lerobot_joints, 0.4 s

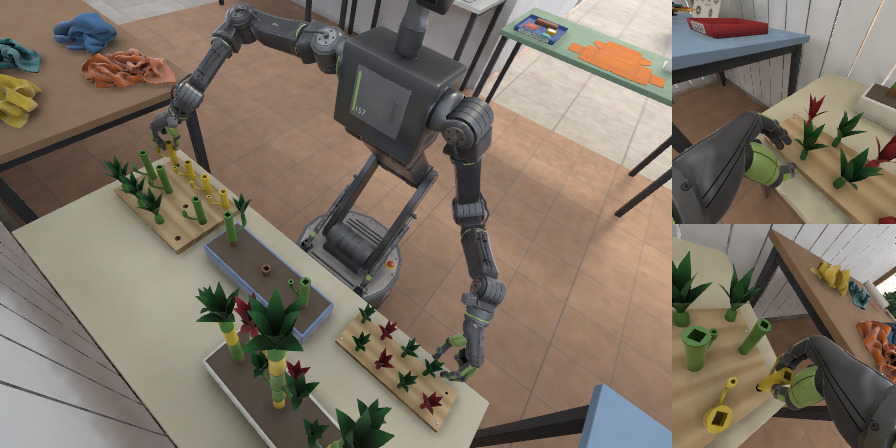R joints 60 83 -85 97 42 -59 90, 427 -556 88, 0 0 -100, 58 -81 0, 18, tips 16 30 124, 24 63 125, 7 63 126, -10 40 61, -21 39 55. L joints -17 19 39 102 38 -48 37, 385 516 34, 55 -31 -77, -51 -86 -1, 28, tips 15 -25 125, 24 -68 125, 6 -68 125, -10 -41 66, -21 -39 60. Torso joints 358. Base. Camera 801 367 872, -53 -31 -79, -64 76 13
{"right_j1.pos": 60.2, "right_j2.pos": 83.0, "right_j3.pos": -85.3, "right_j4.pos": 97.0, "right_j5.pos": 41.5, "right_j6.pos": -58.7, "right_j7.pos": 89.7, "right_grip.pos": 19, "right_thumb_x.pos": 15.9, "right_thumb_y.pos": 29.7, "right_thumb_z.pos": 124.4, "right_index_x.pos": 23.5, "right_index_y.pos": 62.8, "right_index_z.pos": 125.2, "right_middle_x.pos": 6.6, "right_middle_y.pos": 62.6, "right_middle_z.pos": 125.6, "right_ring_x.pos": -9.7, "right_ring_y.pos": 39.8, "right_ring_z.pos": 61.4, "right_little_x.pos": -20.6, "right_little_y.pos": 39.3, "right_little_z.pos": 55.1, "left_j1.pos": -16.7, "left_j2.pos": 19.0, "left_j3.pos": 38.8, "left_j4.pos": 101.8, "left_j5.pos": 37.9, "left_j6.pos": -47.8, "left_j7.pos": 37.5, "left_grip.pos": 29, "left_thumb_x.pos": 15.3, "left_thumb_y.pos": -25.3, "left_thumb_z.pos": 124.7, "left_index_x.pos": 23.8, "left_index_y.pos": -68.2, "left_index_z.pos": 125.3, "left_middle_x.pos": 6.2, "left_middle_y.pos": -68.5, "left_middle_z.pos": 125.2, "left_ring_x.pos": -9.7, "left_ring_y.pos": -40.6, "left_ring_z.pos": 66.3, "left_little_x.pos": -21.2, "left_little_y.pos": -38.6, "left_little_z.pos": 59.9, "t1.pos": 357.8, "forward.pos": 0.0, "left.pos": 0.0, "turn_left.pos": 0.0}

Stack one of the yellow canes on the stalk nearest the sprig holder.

{"right_j1.pos": 61.2, "right_j2.pos": 84.0, "right_j3.pos": -84.2, "right_j4.pos": 98.4, "right_j5.pos": 42.8, "right_j6.pos": -60.4, "right_j7.pos": 88.2, "right_grip.pos": 3, "right_thumb_x.pos": 15.0, "right_thumb_y.pos": 38.2, "right_thumb_z.pos": 122.3, "right_index_x.pos": 23.0, "right_index_y.pos": 58.6, "right_index_z.pos": 124.5, "right_middle_x.pos": 6.5, "right_middle_y.pos": 57.8, "right_middle_z.pos": 123.7, "right_ring_x.pos": -9.6, "right_ring_y.pos": 40.7, "right_ring_z.pos": 57.9, "right_little_x.pos": -21.0, "right_little_y.pos": 40.3, "right_little_z.pos": 51.9, "left_j1.pos": -16.7, "left_j2.pos": 19.0, "left_j3.pos": 38.8, "left_j4.pos": 101.8, "left_j5.pos": 38.0, "left_j6.pos": -47.8, "left_j7.pos": 37.5, "left_grip.pos": 30, "left_thumb_x.pos": 15.4, "left_thumb_y.pos": -25.4, "left_thumb_z.pos": 124.8, "left_index_x.pos": 23.8, "left_index_y.pos": -68.1, "left_index_z.pos": 125.2, "left_middle_x.pos": 6.2, "left_middle_y.pos": -68.5, "left_middle_z.pos": 125.2, "left_ring_x.pos": -9.8, "left_ring_y.pos": -40.7, "left_ring_z.pos": 66.4, "left_little_x.pos": -21.0, "left_little_y.pos": -38.6, "left_little_z.pos": 60.0, "t1.pos": 357.8, "forward.pos": 0.1, "left.pos": -0.1, "turn_left.pos": 0.0}
